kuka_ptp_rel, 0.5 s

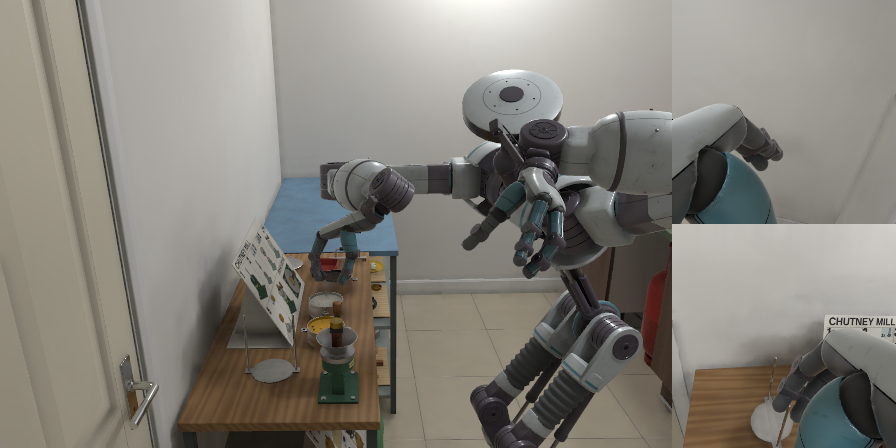R joints 118 15 -78 118 54 -115 135, 635 136 1104, 22 29 -93, 78 -62 -1, 38, tips 21 29 153, 33 87 154, 9 88 154. L joints 80 129 -27 138 -116 85 -39, 436 614 1342, 70 25 -66, 20 -97 -16, 119, tips 21 14 152, 30 -130 154, 6 -130 154. Torso joints 418. Base. Camera 792 1395 1683, -13 -93 -33, -99 15 -3

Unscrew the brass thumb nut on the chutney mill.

R: PTP_REL {A1 7.13, A2 -5.38, A3 -9.94, A4 -8.82, A5 10.85, A6 3.81, A7 -2.55}
R: GRIP(42.3)
R: SET_thumb({thumb_x 0.9, thumb_y 1.7, thumb_z -0.5})
R: SET_index({index_x -0.2, index_y 0.9, index_z -0.2})
R: SET_middle({middle_x -1.0, middle_y 0.2, middle_z -0.2})
L: PTP_REL {A1 -0.06, A2 -0.03, A3 -0.01, A4 0.03, A5 -0.05, A6 0.02, A7 0.05}
